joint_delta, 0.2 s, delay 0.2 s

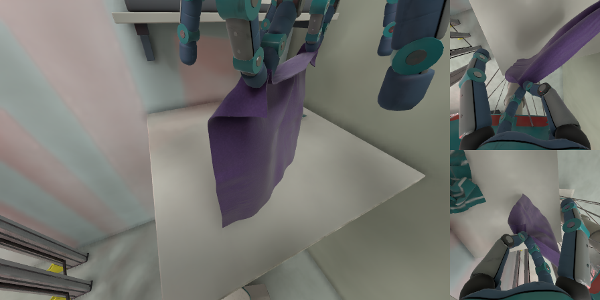R joints 108 56 -95 115 -72 73 118, 392 -153 272, 0 0 -100, -74 68 -1, 0, tips 0 -3 124, 76 0 122, 0 6 123, -75 0 122. L joints 100 18 -71 108 -81 88 69, 276 -47 270, 1 0 -100, 74 -67 1, 0, tips 0 5 123, 75 0 122, 0 -7 123, -76 0 122. Torso joints 497. Base. Head -6 42. Camera 160 -8 297, 74 -8 -67, -10 -99 0

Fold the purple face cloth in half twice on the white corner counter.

R499499500498500500499500t500529476i500500500m500464466r500500500 L500500500498501500498501t500473478i500500500m500535467r500500500 B500500500
